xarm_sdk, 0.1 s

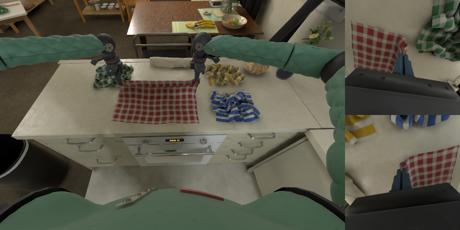R 768 -139 1028, -3 0 -100, -100 -2 3, 2. L 758 306 1026, -4 -1 -100, 100 2 -4, 3. Base. Head 0 55. Camera 132 1 1580, 57 0 -82, 0 -100 0
right.set_servo_cartesian([768.0, -139.0, 1027.9, 178.1, -0.2, -88.8])
right.set_gripper_position(19)
left.set_servo_cartesian([758.0, 305.7, 1026.4, -177.8, 0.3, 90.9])
left.set_gripper_position(20)
base.move(0.0, 0.0, 0.0)
head.move(-0.1, 54.9)

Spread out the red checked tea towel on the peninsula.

right.set_servo_cartesian([743.2, -137.2, 1029.4, 176.1, -0.2, -89.3])
right.set_gripper_position(0)
left.set_servo_cartesian([738.3, 308.5, 1027.5, -175.7, 0.4, 90.4])
left.set_gripper_position(0)
